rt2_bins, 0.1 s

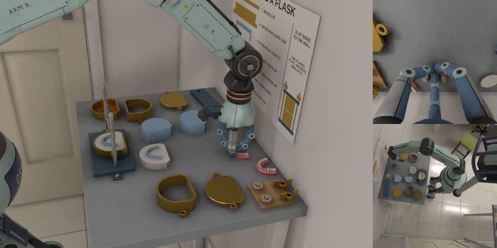R 600 -29 19, 0 0 -100, 49 87 0, 5, tips 0 -9 146, 9 3 146, -12 7 147. Base. Camera 245 -788 605, 24 82 -53, 96 -27 3

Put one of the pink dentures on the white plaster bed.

0 124 130 135 128 128 128 255 128 128 128 128 128 128 128 128 128 128 128 128
